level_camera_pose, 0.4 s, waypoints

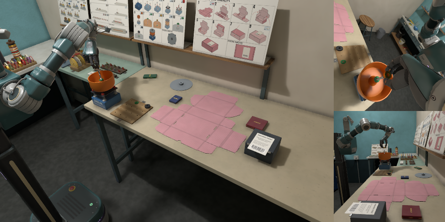R -455 571 1251, 0 100 1, -1 1 -100, 17, tips 15 30 124, 24 64 125, 6 62 125, -10 42 56, -22 41 51. Base. Camera 834, -6 60 80, 100 9 0
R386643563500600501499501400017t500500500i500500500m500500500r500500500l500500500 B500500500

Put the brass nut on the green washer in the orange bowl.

R386645563500600501499501400003t501513496i499494498m500494497l501499501
